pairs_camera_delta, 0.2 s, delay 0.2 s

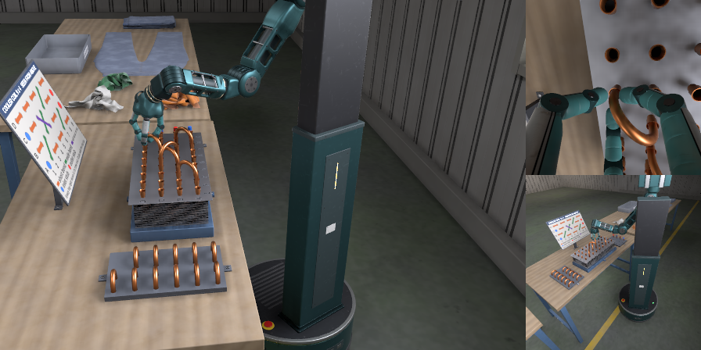R -375 -115 1727, -22 83 51, 88 39 -27, 17, tips 0 -17 152, 15 8 151, -15 9 152. Base. Camera 869, 3 -89 -46

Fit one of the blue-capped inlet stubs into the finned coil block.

position x=+1 y=-6 z=-4 grip=+12 thumb thumb_x=+0 thumb_y=-6 thumb_z=+0 index index_x=+5 index_y=+3 index_z=+1 middle middle_x=-5 middle_y=+3 middle_z=+1 | base forward=+0 left=+0 turn_left=+0.0
